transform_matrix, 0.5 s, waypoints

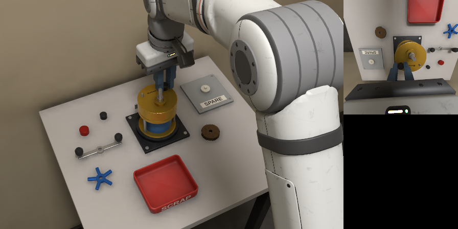R 649 -56 117, 0 0 -100, -9 100 0, 16. Camera 92 220 763, 56 -30 -77, -44 -90 3
matrix: -0.996 -0.094 -0.001 0.649 -0.094 0.996 -0.002 -0.056 0.001 -0.002 -1.000 0.117; gripper: 0.016

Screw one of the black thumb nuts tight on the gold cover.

matrix: -0.996 -0.093 -0.001 0.649 -0.093 0.996 -0.002 -0.056 0.001 -0.002 -1.000 0.117; gripper: 0.026
